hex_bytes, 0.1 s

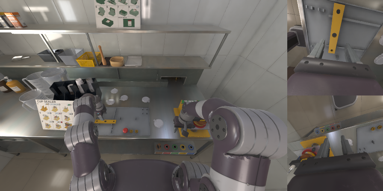R 227 591 289, 0 100 -1, -100 0 9, 38. L -376 767 515, 0 100 0, 3 0 100, 64. Base. Camera 883, 0 69 72, 100 0 0

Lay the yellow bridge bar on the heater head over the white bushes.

8008008008008008009748147F3893800800800507800800800
